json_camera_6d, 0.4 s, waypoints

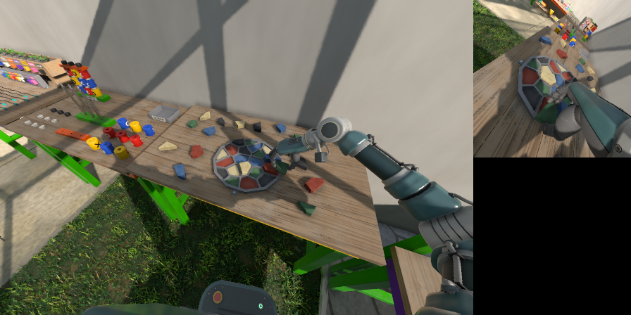R 177 30 611, 1 67 74, -91 -29 28, 42, tips 15 19 124, 24 75 125, 6 77 125, -10 43 56, -22 42 51. Base. Camera 552, 0 -67 -74
{"arm": {"position": [0.177, 0.030, 0.611], "rotation": [-0.404, 0.680, -0.611, -0.915, -0.293, 0.279], "gripper": 0.042, "thumb": [0.015, 0.019, 0.124], "index": [0.024, 0.075, 0.125], "middle": [0.006, 0.077, 0.125], "ring": [-0.010, 0.043, 0.056], "little": [-0.022, 0.042, 0.051]}, "base": [0.000, 0.000, 0.000]}

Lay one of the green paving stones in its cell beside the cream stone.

{"arm": {"position": [0.055, 0.046, 0.601], "rotation": [-0.184, 0.729, -0.660, -0.983, -0.131, 0.129], "gripper": 0.028, "thumb": [0.016, 0.037, 0.120], "index": [0.022, 0.065, 0.123], "middle": [0.007, 0.068, 0.123], "ring": [-0.010, 0.043, 0.056], "little": [-0.021, 0.041, 0.052]}, "base": [0.000, 0.000, 0.000]}
